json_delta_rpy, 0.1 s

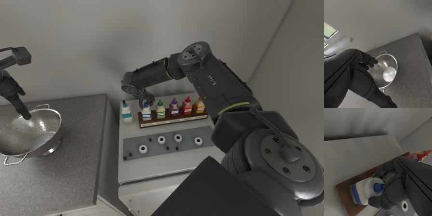R 569 -343 133, 2 18 -98, -8 -98 -18, 33, tips 8 16 104, 21 61 105, 7 63 105, -8 35 47, -18 34 43. L 510 32 448, 0 0 -100, -100 0 0, 81, tips 13 10 103, 18 -89 104, 3 -90 105, -11 -90 102, -24 -88 86. Base. Head -42 47. Camera 115 -54 689, 51 -45 -73, -67 -75 0

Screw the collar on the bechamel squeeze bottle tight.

{"right": {"position": {"x": 0.4, "y": 0.1, "z": 0.0}, "rotation": {"roll": 0.2, "pitch": -0.1, "yaw": -0.9}, "grip": 0.21, "thumb": {"thumb_x": 1.1, "thumb_y": 0.0, "thumb_z": -0.1}, "ring": {"ring_x": 0.3, "ring_y": 1.3, "ring_z": -0.5}, "little": {"little_x": -0.3, "little_y": 1.0, "little_z": 0.0}}, "left": {"position": {"x": 0.3, "y": 0.1, "z": -0.1}}}
